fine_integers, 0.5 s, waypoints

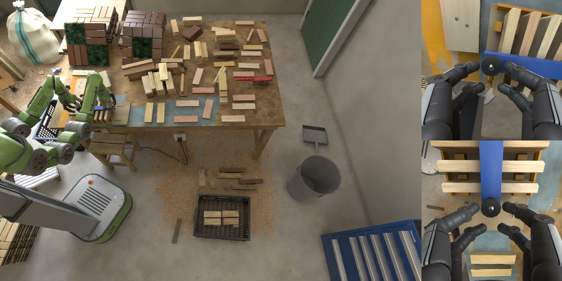R 601 1 851, 0 0 -100, 85 52 0, 33, tips 18 -25 147, 18 24 147, -18 17 144, -18 -16 144. L 474 183 851, 0 -1 -100, 59 -81 1, 35, tips 19 25 147, 18 -26 147, -18 -18 144, -18 18 144. Base. Camera 127 -971 2091, 40 20 -89, 47 -88 2
60074,104,85133,15401,27372,18,3345,1815,-2548,14702,1842,2397,14677,-1842,1659,14418,-1842,-1627,14420,47431,18276,85130,29800,9734,-23,3470,1881,2483,14673,1842,-2588,14707,-1842,-1839,14446,-1842,1763,14447,0,0,0

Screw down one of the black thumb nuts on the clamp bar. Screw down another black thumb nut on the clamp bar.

60919,1917,85133,-3099,31303,-18,3509,1815,-2503,14700,1842,2501,14673,-1842,2498,14621,-1842,-2427,14620,49597,17620,85130,18941,25009,-15,3497,1882,2573,14669,1842,-2488,14708,-1842,-2457,14672,-1842,2463,14647,32,1,-6
